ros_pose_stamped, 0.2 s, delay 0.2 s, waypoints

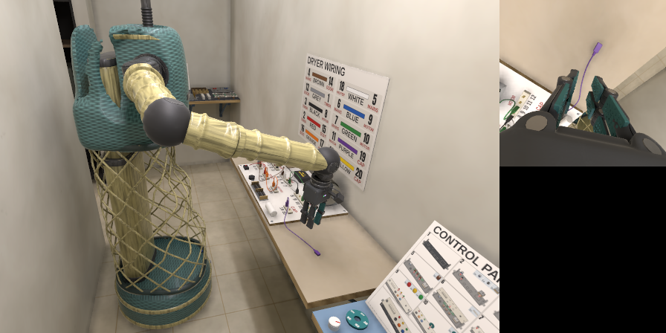R 688 -548 957, -6 9 -99, -79 -61 -1, 26. Base. Camera 441 -1426 1589, 3 89 -45, 100 -2 3
pose: {position: {x: 0.6882, y: -0.5475, z: 0.9568}, orientation: {x: -0.897, y: 0.439, z: 0.046, w: 0.027}}
gripper: {position: 0.0261}
base: {forward: 0.0000, left: 0.0000, turn_left: 0.000}

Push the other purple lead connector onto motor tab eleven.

pose: {position: {x: 0.6918, y: -0.5608, z: 0.9319}, orientation: {x: -0.829, y: 0.559, z: 0.024, w: 0.020}}
gripper: {position: 0.0255}
base: {forward: 0.0001, left: 0.0000, turn_left: -0.001}
